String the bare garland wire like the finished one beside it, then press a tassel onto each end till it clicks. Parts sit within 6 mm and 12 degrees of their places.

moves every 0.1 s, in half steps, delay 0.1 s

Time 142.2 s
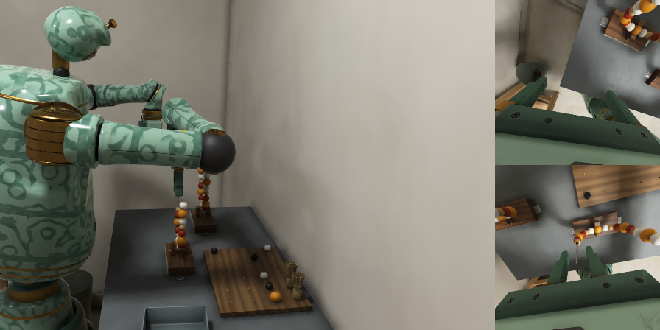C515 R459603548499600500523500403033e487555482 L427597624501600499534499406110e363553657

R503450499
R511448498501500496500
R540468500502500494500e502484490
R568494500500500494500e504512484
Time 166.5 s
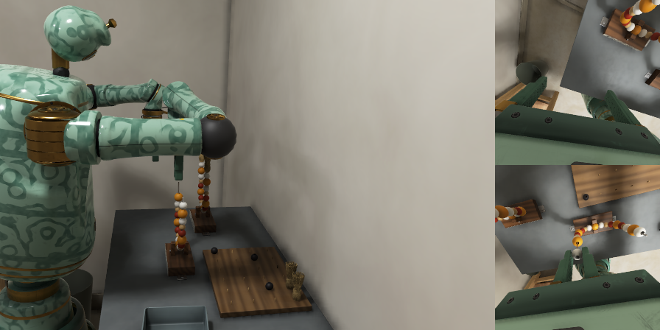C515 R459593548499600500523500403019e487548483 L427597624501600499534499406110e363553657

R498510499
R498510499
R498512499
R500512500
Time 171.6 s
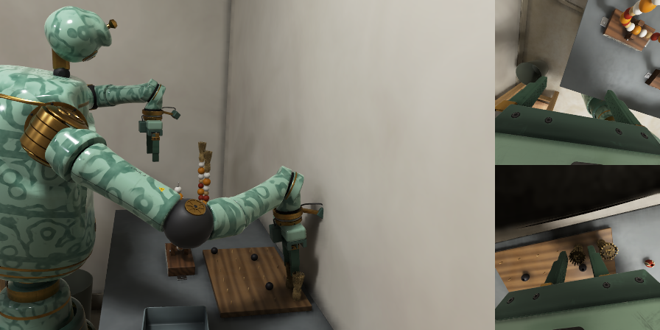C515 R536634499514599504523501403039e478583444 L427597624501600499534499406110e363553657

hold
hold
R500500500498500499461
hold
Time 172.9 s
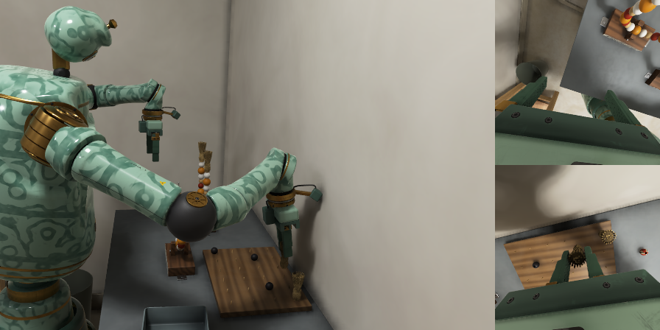C515 R528618504515599503523500403027e481576443 L427597624501600499534499406110e363553657

R424426548
R421432551
R417436554501500503500
R416440554
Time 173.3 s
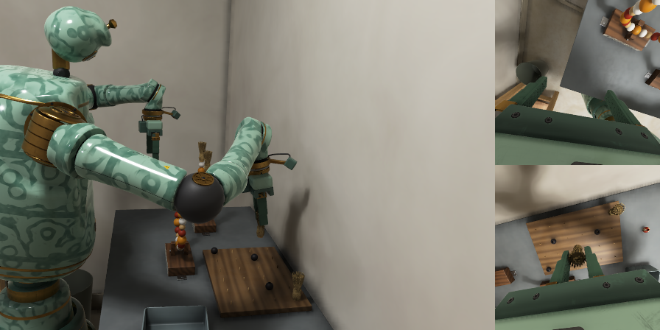C515 R512604515515599504523500403027e484567445 L427597624501600499534499406110e363553657

R413442555e518452537
R412444557
R412446557
R410450558
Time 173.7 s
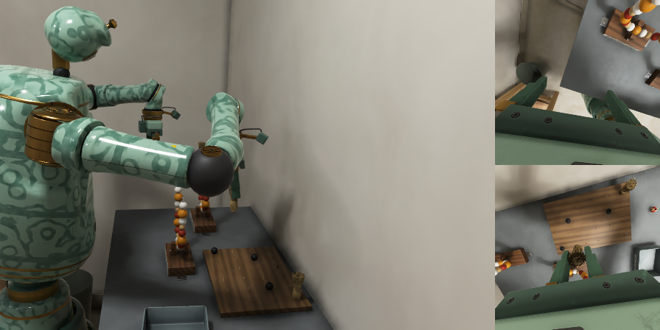C515 R494592526515599504523500403027e488555454 L427597624501600499534499406110e363553657

R409454560e509442567
R407456559e503442572
R407460559e497442576
R407466559e491448580
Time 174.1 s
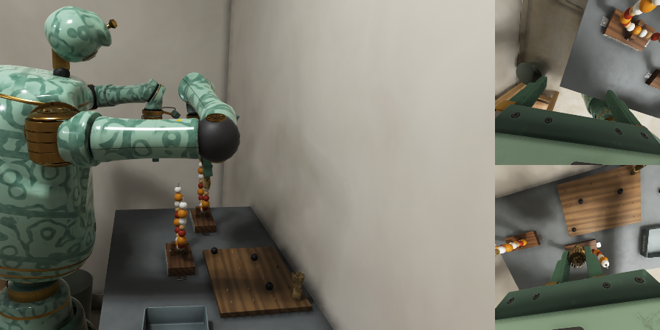C515 R475583538515599503522500403027e489542469 L427597624501600499534499406110e363553657

R416482554e488464577
R429496546e487480568
R453512529
R477520515
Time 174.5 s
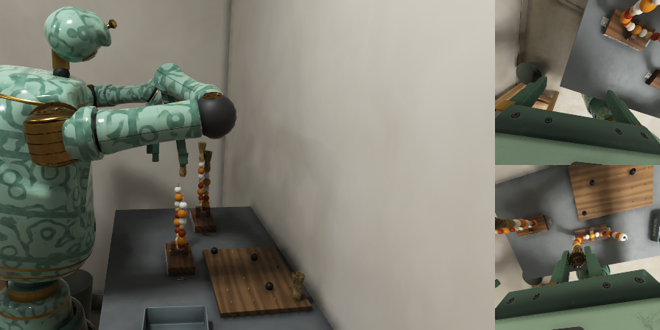C515 R461581548515599503522500403027e486537483 L427597624501600499534499406110e363553658

R492514503
hold
R498500499
hold
R500500500
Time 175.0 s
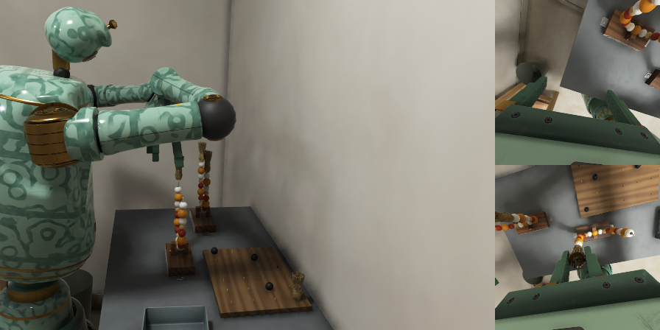C515 R460583549514599504523500403027e486538484 L427597624501600499534499406110e363553657

R500504500
R501508498
R501510498
R500510500
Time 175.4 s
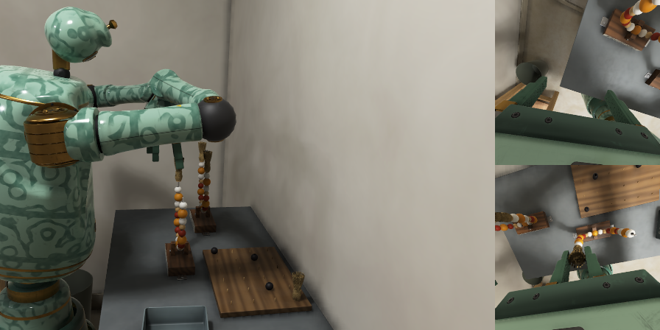C515 R460585548514599504523500403027e487540484 L427597624501600499534499406110e363553658

R498510499
R498508499
hold
R500502500
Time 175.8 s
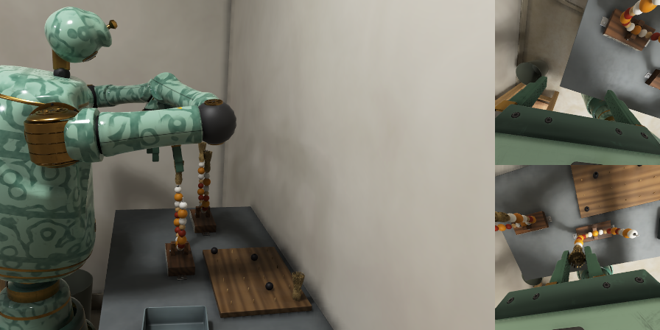C515 R460587549514599504523500403027e487541484 L427597624501600499534499406110e363553658

hold
hold
R498504499
R498508499
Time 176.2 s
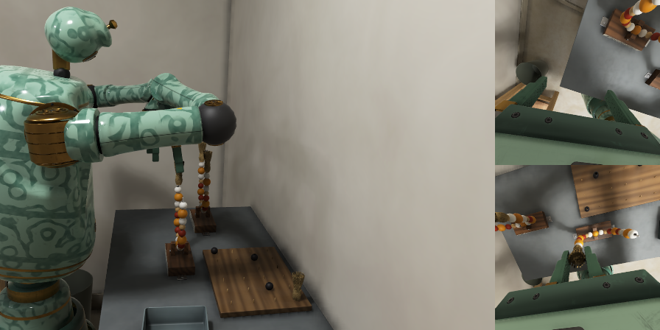C515 R460587549514599504523500403027e487541484 L427597624501600499534499406110e363553657

R500510500
R500510500
hold
hold
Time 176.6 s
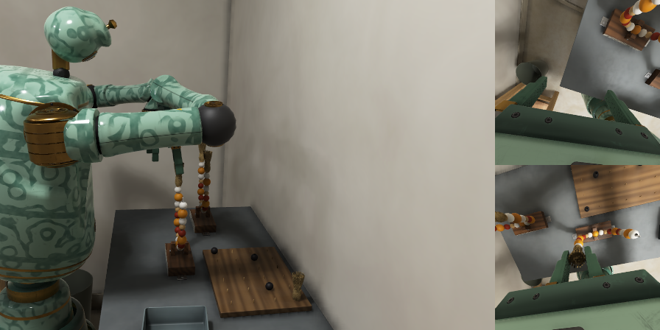C515 R460588549515599503523500403027e487542484 L427597624501600499534499406110e363553657

hold
R500506500
R501502498
R500500500
R500496500
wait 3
R500498500502500501514
R500496500502500501512
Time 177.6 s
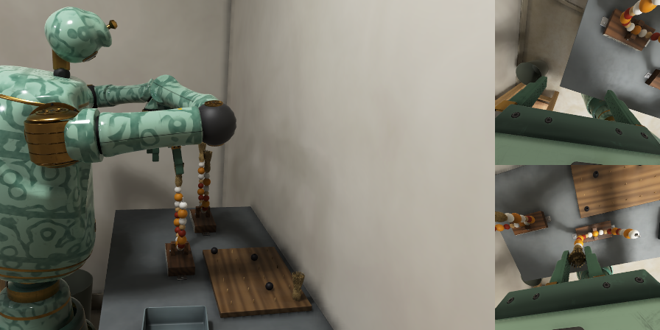C515 R460588549514599503523500403039e487541484 L427597624501600499534499406110e363553658

R498482499e497492501
R498466499e496476500
R503450497e495464496
R512442490e494446483
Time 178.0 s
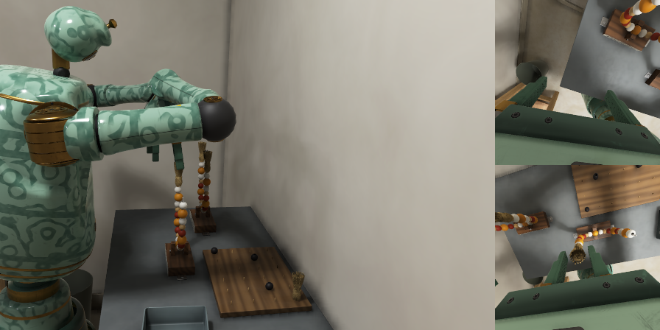C515 R460582549514599504523500403039e486537483 L427597624501600499534499406110e363553657

R534454472e500456455
R556476453e506482434
R573500438e512520423
R583514433498500499500e512538417
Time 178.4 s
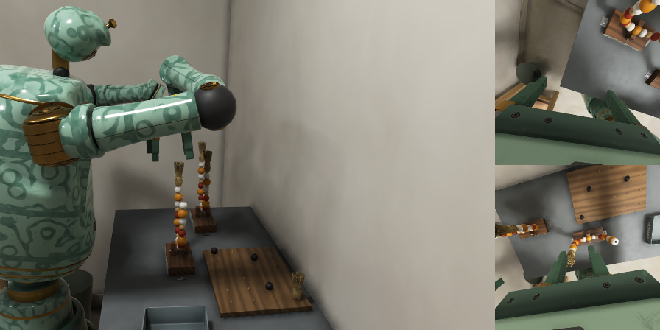C515 R471576540514599504523501403039e487533470 L427597624501600499534499406110e363553657

R585526434e508544417
R582530435e503548420
R580534434e498554426
R580538434e493556429
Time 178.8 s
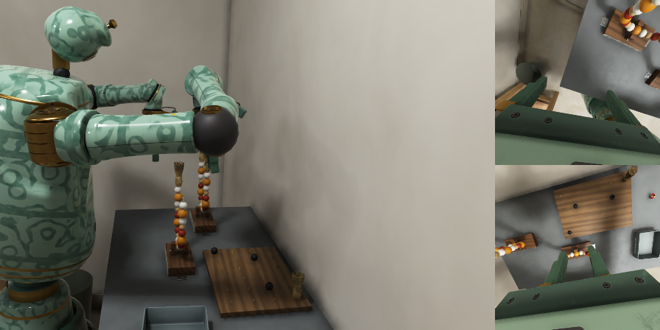C515 R489582526514599504523500403039e488544454 L427597624501600499534499406110e363553657

R580542436e489556438
R577544437
R577546437
R576548439501500498500
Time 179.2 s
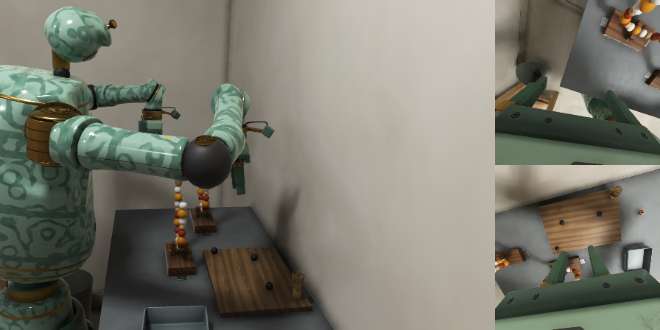C515 R506591513514599503523500403039e485555442 L427597624501600499534499406110e363553657

R576552439
R576554441
R573556442e482550480
R571558443e483554489
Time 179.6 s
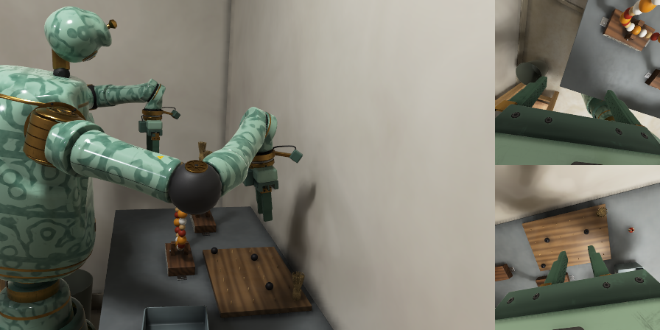C515 R522603500514599504523501403039e481565435 L427597624501600499534499406110e363553657

R570564445
R566568450
R554568458
R542564469
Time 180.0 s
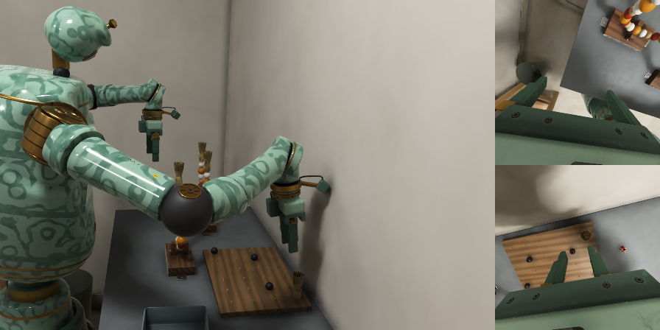C515 R535617489514599504523501403039e478573435 L427597624501600499534499406110e363553657

R526550482
R511534493
R502518501
hold
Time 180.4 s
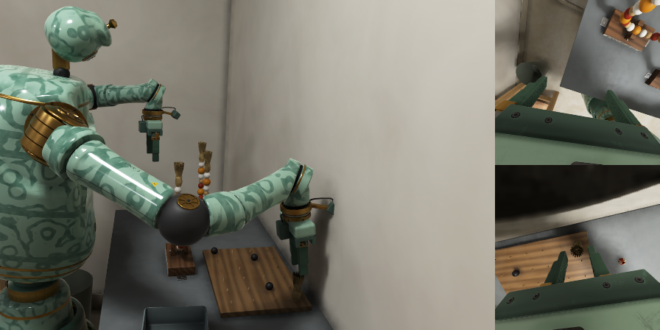C515 R539626486514599504523500403039e477577435 L427597624501600499534499406110e363553657

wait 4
R500498500
hold
hold
R500518500
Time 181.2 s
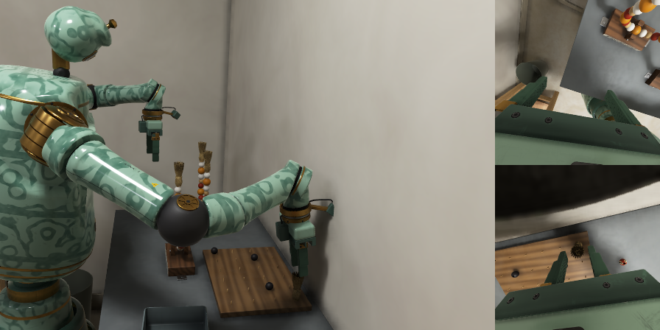C515 R539626486515599504523500403039e477577435 L427597624501600499534499406110e363553657

R500536500
R500542500
R498536499
R497522501
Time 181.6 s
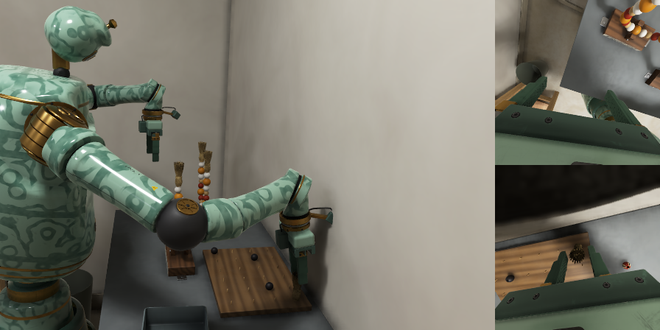C515 R539633486514599504523501403039e476580436 L427597624501600499534499406110e363553657

hold
R500502500
R500500500500500500461
hold
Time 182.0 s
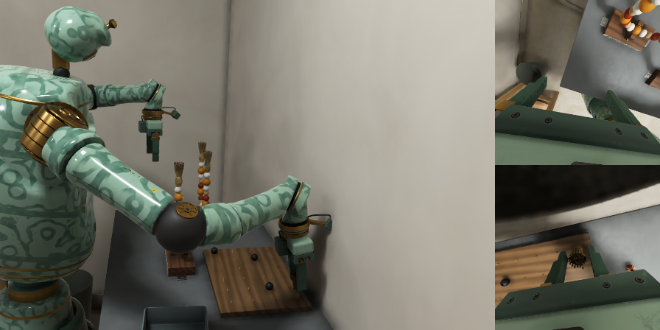C515 R539635486515599504523501403039e476581437 L427597624501600499534499406110e363553657

hold
hold
R499496497
R498480499
R493460502
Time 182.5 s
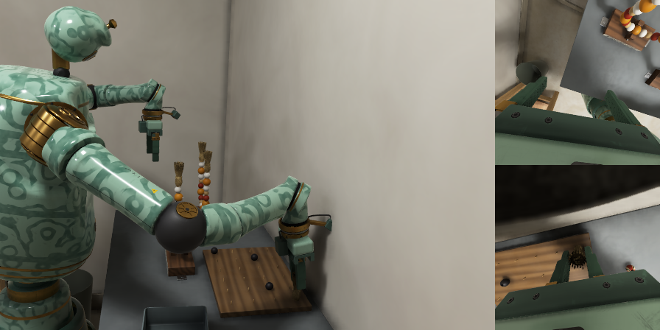C515 R539634486515599504523501403027e476580436 L427597624501600499534499406110e363553657

R474438512
R452422520
R434416527
R424418531
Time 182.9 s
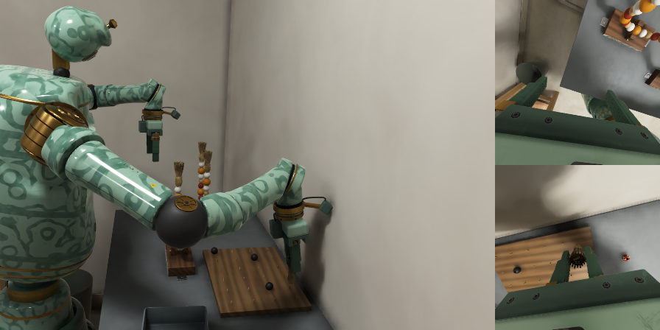C515 R532620489515599504523500403027e477574432 L427597624501600499534499406110e363553657

R418424535
R416428537
R411432537
R409434536
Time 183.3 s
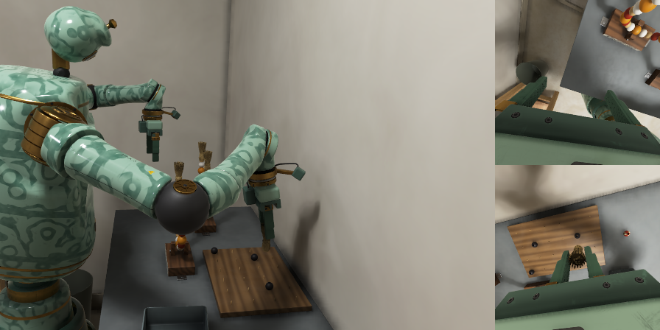C515 R515605497515599504523500403027e479565430 L427597624501600499534499406110e363553657

R409436538
R408438540
R405440541
R405444543
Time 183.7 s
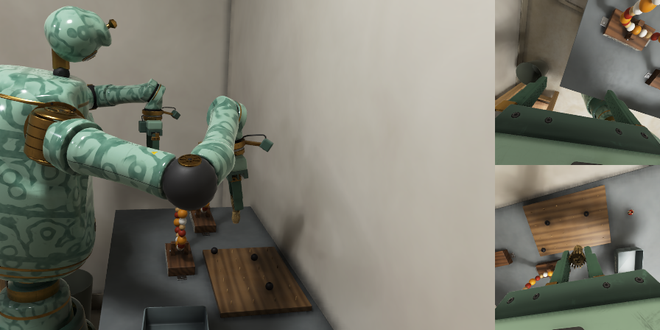C515 R496591505515599504523500403027e482553434 L427597624501600499534499406110e363553657

R403448542e520444548
R402456540
R409472536
R424488531
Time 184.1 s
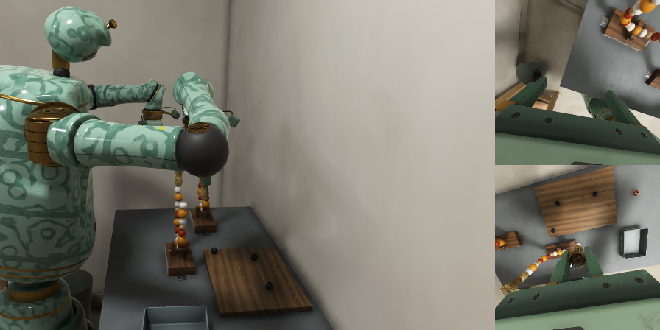C515 R476581513515599504523500403027e486542444 L427597624501600499534499406110e363553657

R449506521
R474518512
R490516503
R497506501
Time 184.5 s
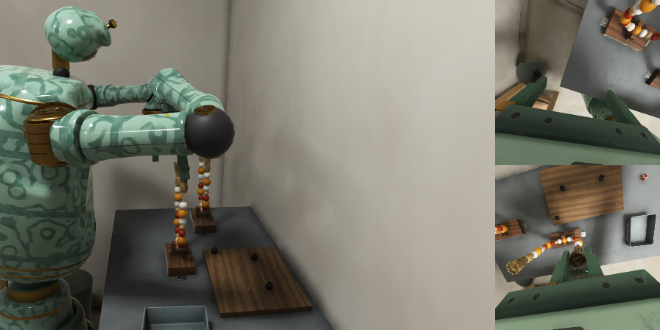C515 R467583517515599503523500403027e487540449 L427597624501600499534499406110e363553657

hold
hold
hold
R500502500
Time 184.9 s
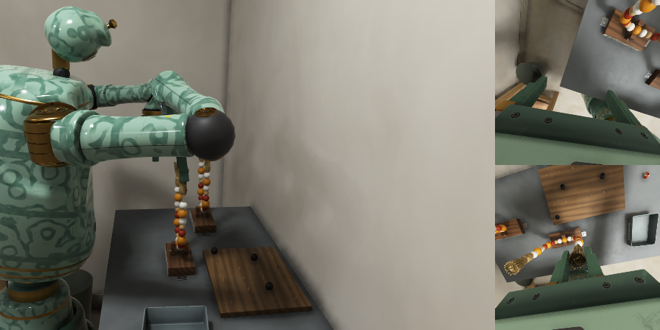C515 R467584517514599504523500403027e487541449 L427597624501600499534499406110e363553657

R501506498
R501510498
R500510500
R500510500
